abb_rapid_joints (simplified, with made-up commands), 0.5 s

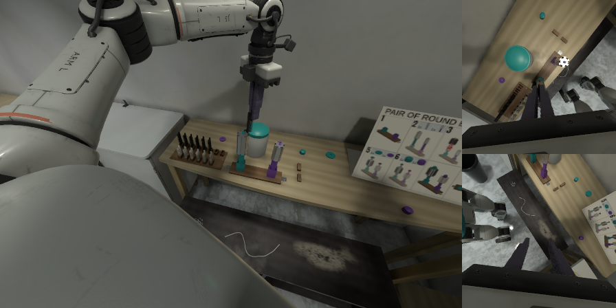R joints 118 64 -98 104 -65 89 -29, 443 -263 328, 9 28 -96, 95 -32 0, 51. L joints 114 37 -111 71 -70 91 8, 557 279 280, 0 0 -100, -39 -92 0, 6. Torso joints 326. Base. Head 38 46. Camera 134 49 576, 55 43 -72, 61 -79 0
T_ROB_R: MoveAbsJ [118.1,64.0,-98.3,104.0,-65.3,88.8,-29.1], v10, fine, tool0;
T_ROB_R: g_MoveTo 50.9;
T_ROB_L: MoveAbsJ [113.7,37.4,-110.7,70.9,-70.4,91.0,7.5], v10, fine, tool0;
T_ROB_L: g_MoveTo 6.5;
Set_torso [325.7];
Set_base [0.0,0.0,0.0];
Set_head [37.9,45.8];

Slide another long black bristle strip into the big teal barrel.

T_ROB_L: MoveAbsJ [108.0,38.8,-111.8,74.2,-73.6,84.3,9.1], v150, fine, tool0;
T_ROB_L: g_MoveTo 0.5;
Set_head [37.7,45.8];
